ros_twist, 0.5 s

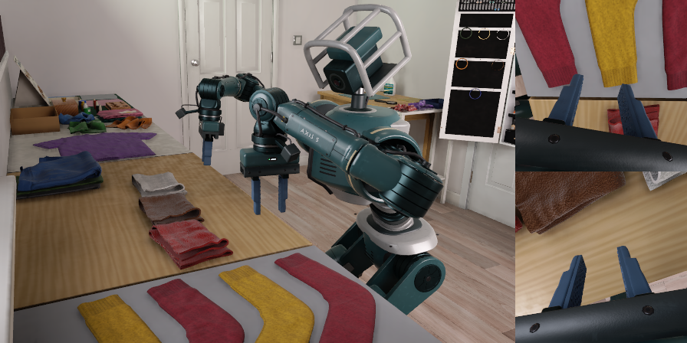R 430 -162 945, 10 5 -99, -1 -100 -6, 37. L 360 327 980, -1 2 -100, 100 0 -1, 41. Base. Camera 584 1188 1337, -21 -93 -30, -98 22 1

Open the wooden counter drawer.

right_twist: {linear: {x: -0.069, y: -0.178, z: -0.005}, angular: {x: -0.04, y: -0.14, z: 0.05}}
right_gripper: {position: 0.044}
left_twist: {linear: {x: 0.000, y: 0.000, z: 0.000}, angular: {x: 0.00, y: 0.00, z: 0.00}}
left_gripper: {position: 0.041}
cmd_vel: {linear: {x: 0.000, y: 0.000}, angular: {z: 0.000}}
